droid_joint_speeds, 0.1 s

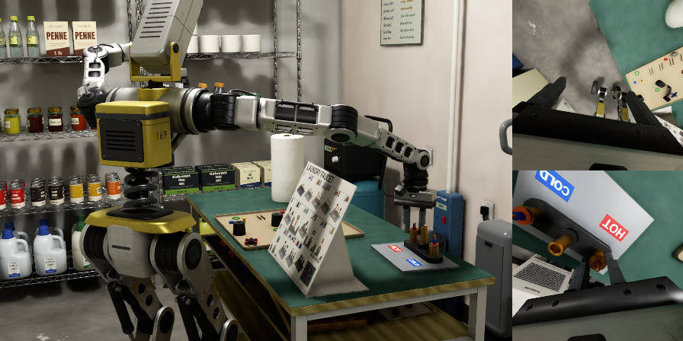R joints 76 70 -113 42 -65 63 152, 374 -652 64, 0 0 -100, 9 100 0, 30. L joints 125 38 -113 71 -64 99 -149, 511 264 410, 0 0 -100, 2 -100 0, 110. Torso joints 389. Base. Camera -1357 -988 581, 88 43 -19, 44 -90 -2

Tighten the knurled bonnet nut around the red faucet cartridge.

[-0.02, -0.04, -0.01, -0.08, 0.05, 0.03, 0.52, 1.00, 0.00, -0.01, 0.00, 0.00, 0.00, 0.00, 0.00, 0.00, -0.001, 0.000, 0.000, 0.00]
